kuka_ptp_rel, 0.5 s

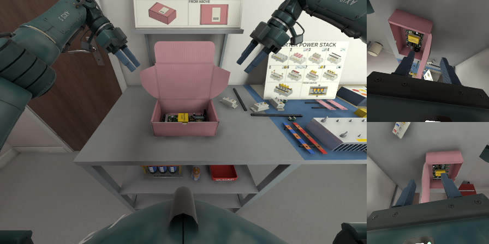R joints 115 34 -99 51 -52 94 -77, 587 -225 1037, 6 46 -89, -98 -12 -13, 57. L joints 104 18 -75 22 -68 107 -71, 614 191 1027, -5 -56 -83, 100 3 -8, 58. Torso joints 247. Base. Head 0 42. Camera 113 0 1182, 74 0 -67, 0 -100 0

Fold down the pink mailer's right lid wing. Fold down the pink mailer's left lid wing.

R: PTP_REL {A1 -3.65, A2 -2.76, A3 -2.10, A4 -2.33, A5 7.15, A6 -5.64, A7 17.62}
R: GRIP(32.1)
L: PTP_REL {A1 -3.51, A2 5.32, A3 0.83, A4 13.68, A5 0.82, A6 -5.60, A7 8.15}
L: GRIP(32.3)
SET_torso({t1 -0.8})
